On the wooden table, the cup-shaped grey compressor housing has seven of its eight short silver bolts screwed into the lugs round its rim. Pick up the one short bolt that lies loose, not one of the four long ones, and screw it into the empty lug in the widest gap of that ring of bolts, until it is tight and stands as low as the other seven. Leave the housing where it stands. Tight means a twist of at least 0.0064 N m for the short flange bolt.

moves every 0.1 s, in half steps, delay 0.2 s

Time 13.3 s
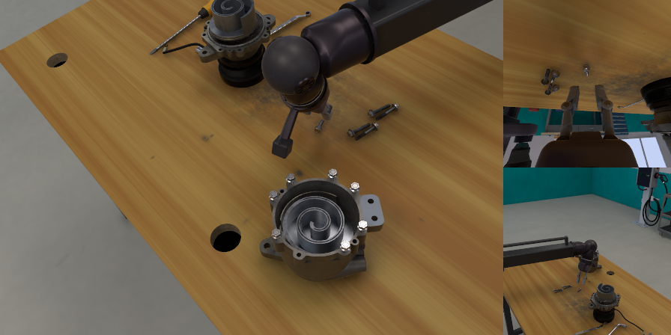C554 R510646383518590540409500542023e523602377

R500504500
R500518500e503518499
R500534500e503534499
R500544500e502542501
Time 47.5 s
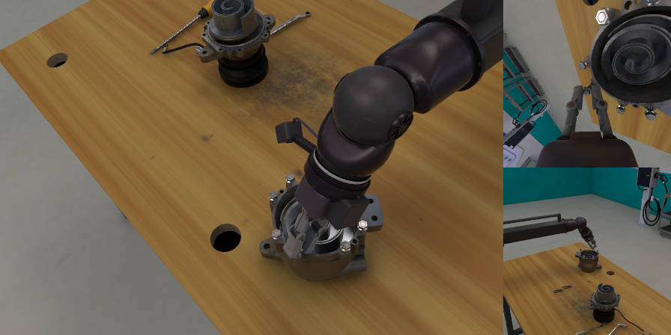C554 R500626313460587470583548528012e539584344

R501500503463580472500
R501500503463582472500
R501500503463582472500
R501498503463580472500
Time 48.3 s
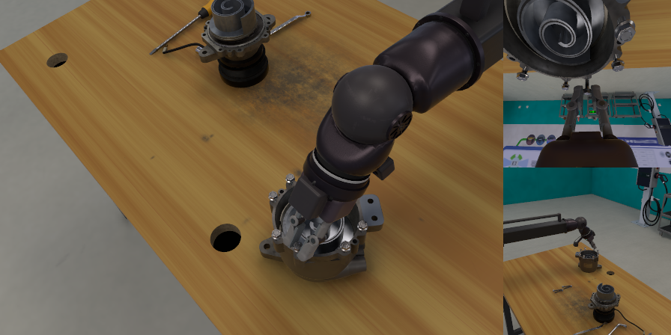C554 R500626314460587471551494414012e539584344

R502500501463580472500
R502498501462580471500
R500498500460582473500
R499498502462582474500
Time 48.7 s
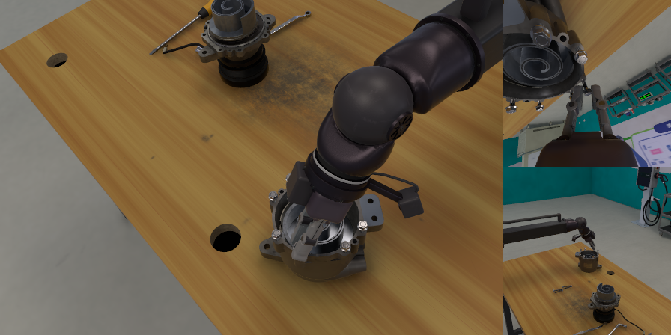C554 R500627314461587471489464408012e539584344

R501498503463580472500
R501500503463580472500
R501500503462582474500
R501500503462580474500
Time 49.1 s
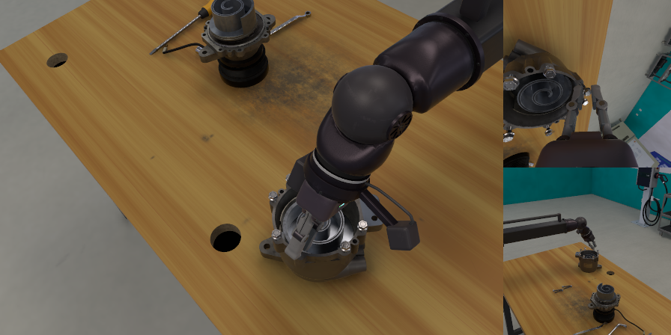C554 R500626313461587470432451446012e539584344

R501500503463580472500
R501500503463582472500
R501498503463582472500
R501498503463582472500
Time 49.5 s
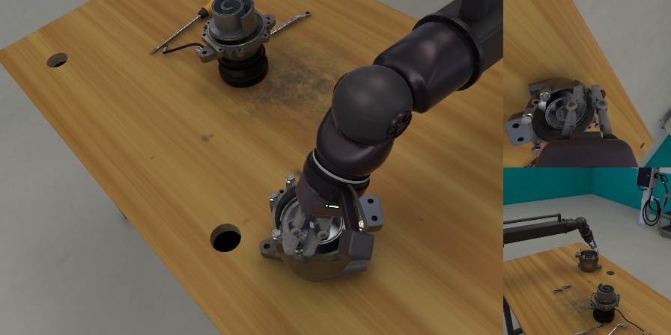C554 R500626314460587470408461510012e539584344

R501498503463582472500
R501500503469568478500
R502500501484536488500
R502500501495510497510
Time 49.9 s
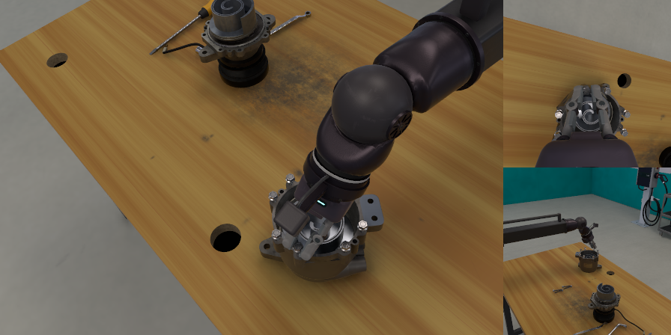C554 R500626314460587470426489566012e539584344

hold
R500500500500500500500
hold
R500498500507486504500
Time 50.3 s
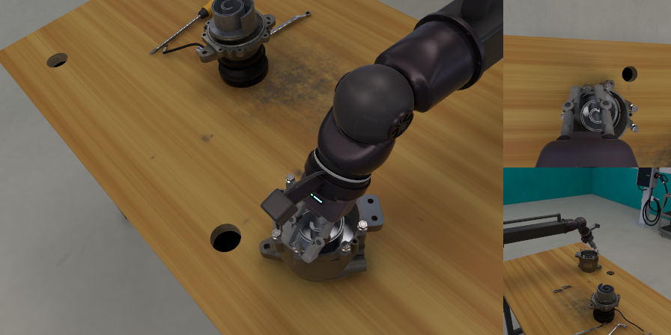C554 R500626314460587470429492570022e539584344

R500498500521454516500
R500500500533428523500
R500500500537420528500
R500500500537418528500
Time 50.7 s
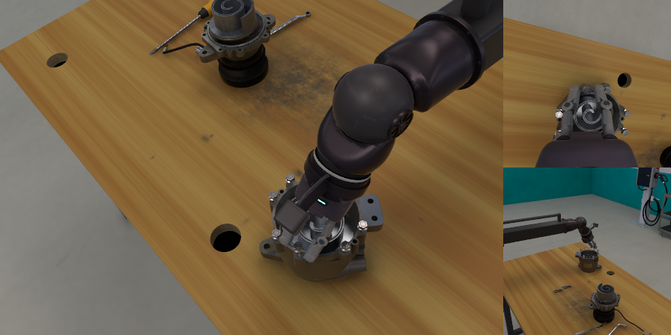C554 R500626314461587471413475543022e539584344

R500500500537416528500
R499500502537418528500
R499500502537418528500
R500500500540418527500
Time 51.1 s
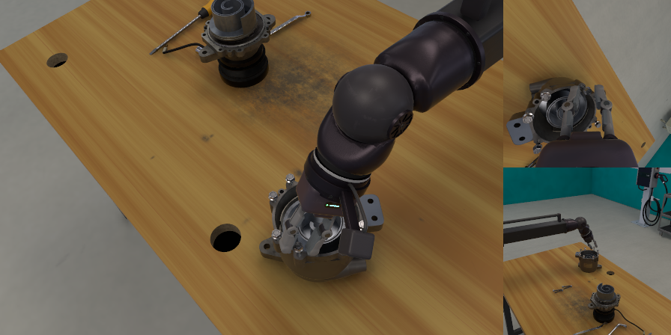C554 R500626314460587470415453477022e539584344

R500500500540418527500
R500500500537416528500
R500498500537418528500
R500500500537418528500
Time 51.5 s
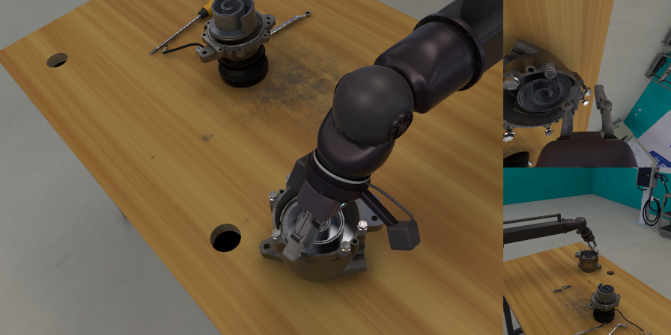C554 R500626314460587470459454421022e539584344

R500500500538418526500
R499500502540418527500
R500498500538418529500
R500498500537416528500
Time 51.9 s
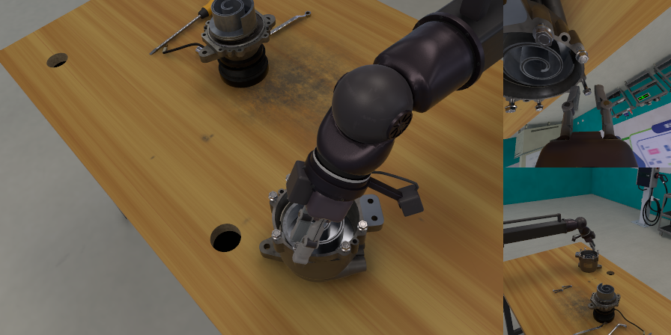C554 R500627314460587471523478405022e539584344

R500500500538418526500
R499500502540418527500
R500500500538418529500
R500498500537418528500
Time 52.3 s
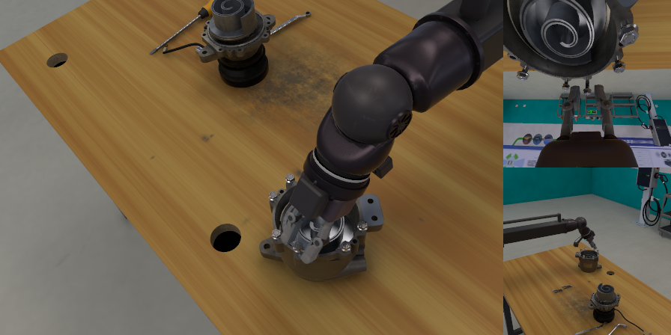C554 R500627314460587471576513436022e539584344

R500500500538418526500
R500500500538416526500
R500498500537416528500
R499498502537418528500
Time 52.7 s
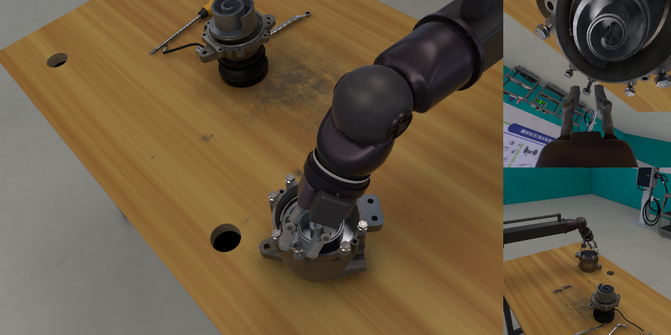C554 R500627314461587470591541499022e539584344

R500500500538418529500
R500500500538418529500
R500500500537418528500
R500500500538418526500
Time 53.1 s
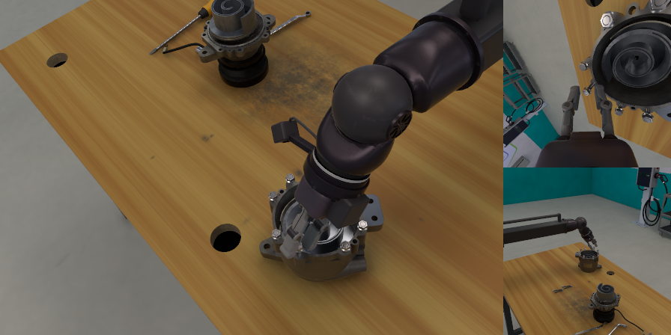C554 R500626314460587470561549563022e539584344

R500500500538418526500
R500498500538416529500
R501498503537416528500
R502498501537418528500
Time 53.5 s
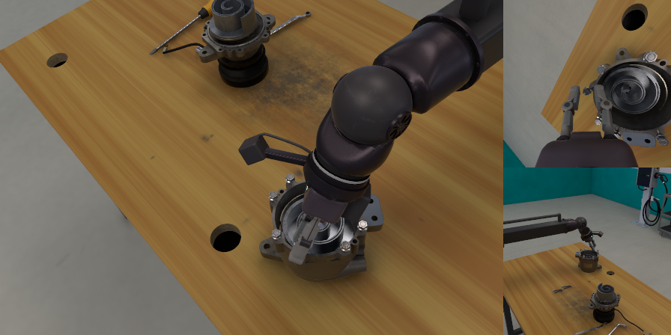C554 R500626314460587470500532595022e539584344

R500500500533432523500
R500500500518462513500
hold
hold
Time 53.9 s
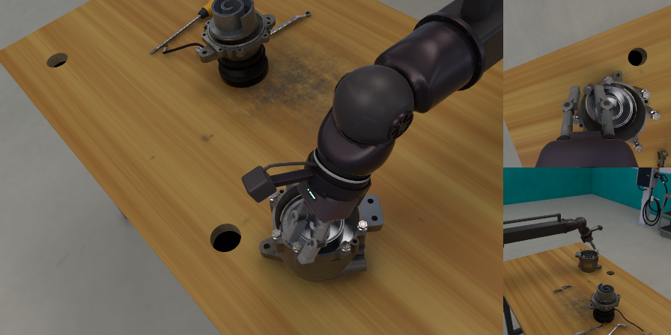C554 R500626314460587470452508588022e539584344

hold
R500500500500500500488
hold
hold
hold
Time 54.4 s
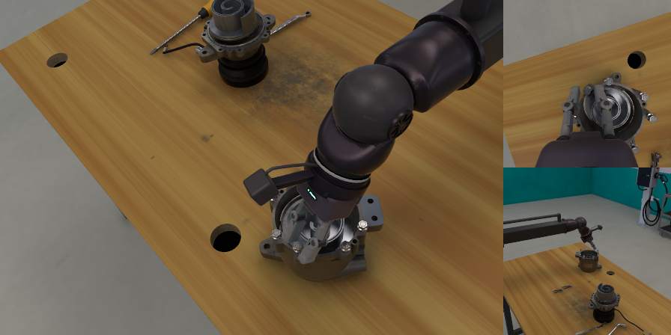C554 R500626314460587470452508587016e539584344

hold
hold
R500500500493514496497
R500500500479544484500
R500500500468570475500
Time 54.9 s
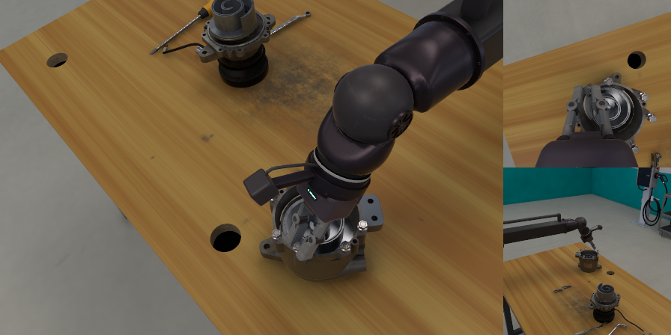C554 R500626314460587470453509588012e539584344

R500500500463580472500
R500498500462580474500
R500498500462582474500
R499498502463582472500
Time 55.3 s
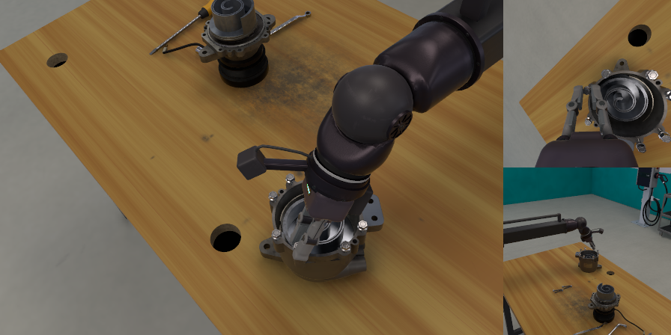C554 R500627314461587470505535594012e539584344

R499500502463580472500
R499500502463580472500
R499500502463580472500
R499500502463582472500
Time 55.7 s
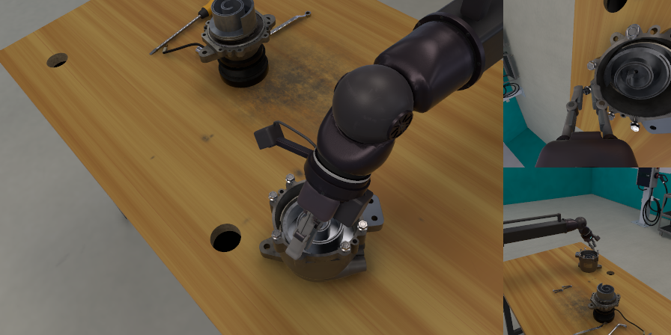C554 R500626314460587470563550559012e539584344

R499500502463582472500
R501500503463582472500
R501500503463582472500
R501498503463580472500
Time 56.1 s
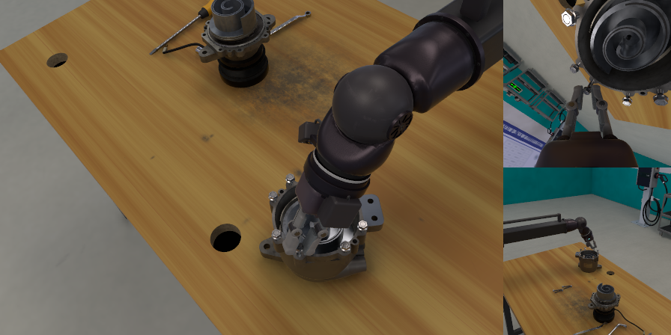C554 R500626313460587470591541496012e539584344

R501498503463580472500
R502500501463580472500
R500500500463582472500
R500498500463582472500
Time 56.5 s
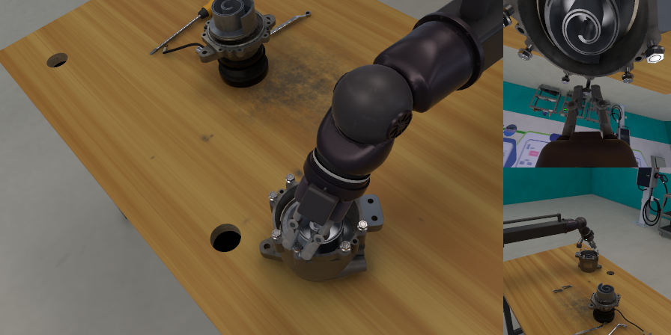C554 R500626314460587470575512435012e539584344

R500498500463580472500
R502498501462580474500
R502500501462582474500
R500500500462582474500
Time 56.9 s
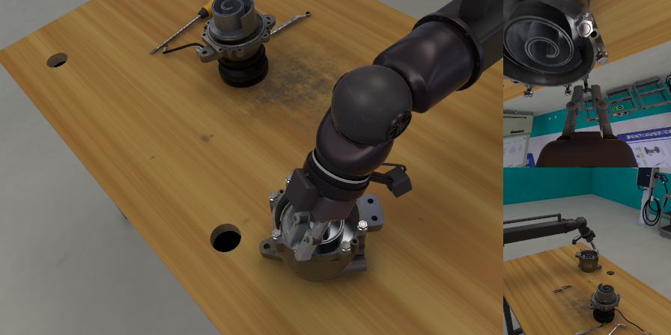C554 R500626314461587470523478405012e539584344

R500500500463580472500
R500500500463580472500
R500498500463582472500
R500498500462582474500
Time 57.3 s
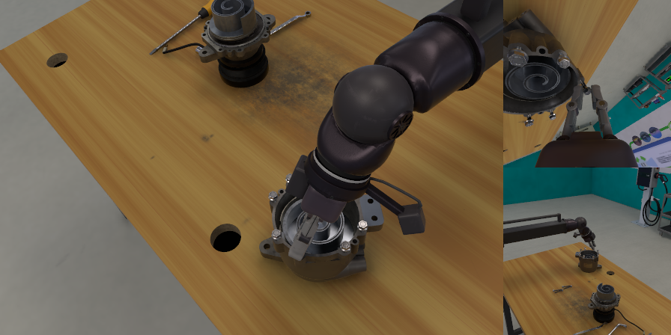C554 R500626314460587470460455421012e539584344

R500498500462580474500
R499500502462580474500
R499500502463582472500
R499498502463582472500
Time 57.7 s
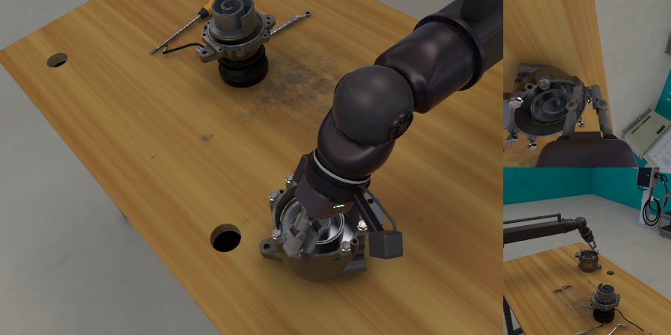C554 R500626314460587470416453475012e539584344

R501498503463580472500
R501498503462580474500
R502498501462580474500
R500500500474558481500
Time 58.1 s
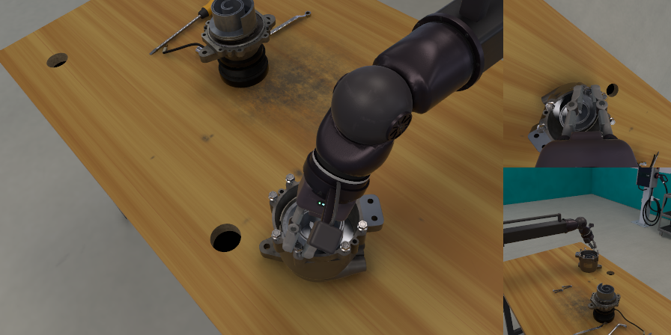C554 R500626314461587470412474540012e539584344

R500500500488524493510
hold
R500500500500500500500
hold
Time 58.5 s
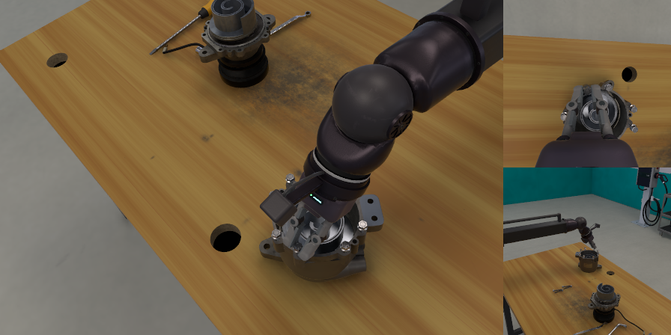C554 R500626314460587470429492570017e539584344

R500500500502498501500
R500500500512474507500
R500500500526442519500
R499500502535424527500
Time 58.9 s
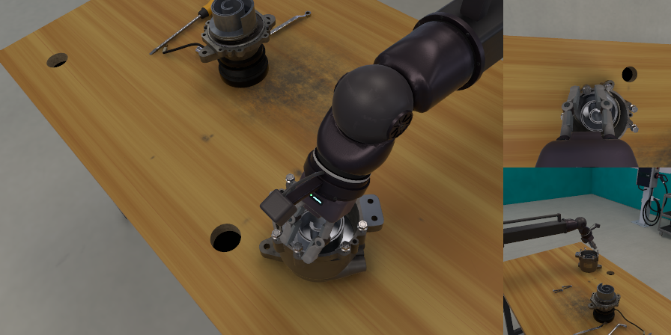C554 R500626314460587470427490568022e539584344

R500500500537418528500
R500500500537416528500
R500500500537418528500
R500500500538418529500
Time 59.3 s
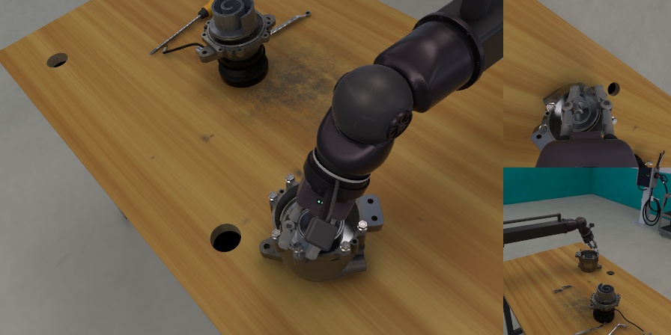C554 R500626314460587470408462512022e539584344

R500500500538418529500
R500500500538418526500
R499500502538418526500
R499500502537416528500
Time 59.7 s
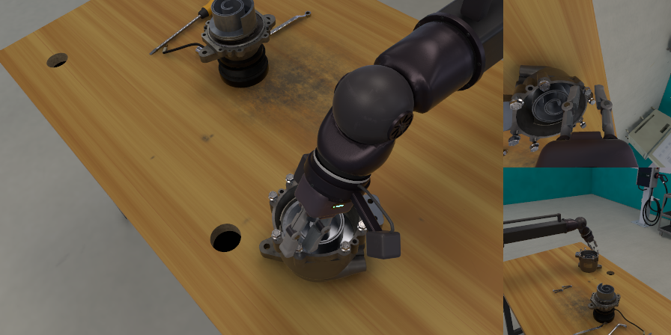C554 R500626314460587470431450447022e539584344

R502498501537418528500
R502500501538418529500
R500500500538418529500
R498500499538418526500
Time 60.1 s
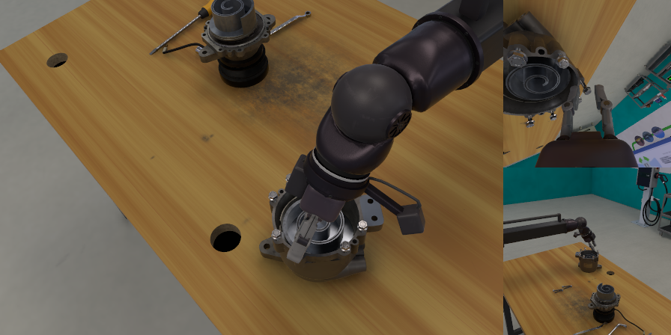C554 R500626314460587470488463408022e539584344

R500500500538418526500
R500500500538416529500
R500498500538416529500
R500500500537418528500
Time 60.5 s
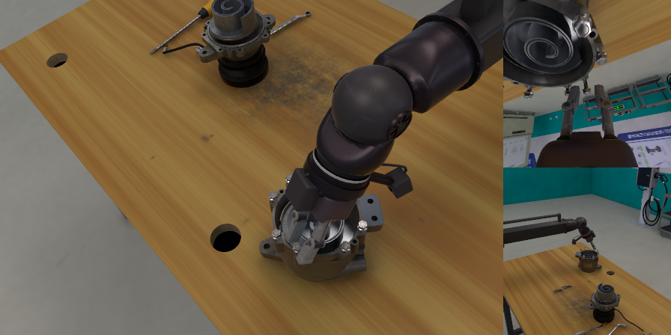C554 R500626314460587470551494414022e539584344

R500500500538418526500
R499500502538418526500
R499500502537418528500
R500498500537418528500
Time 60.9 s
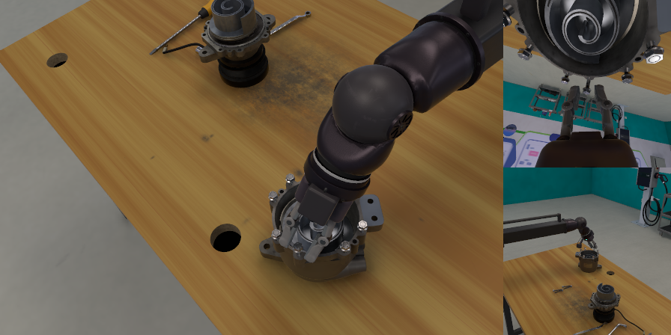C554 R500626314460587470589528464022e539584344

R500498500538418529500
R500500500538418529500
R500500500538416526500
R500500500538418526500
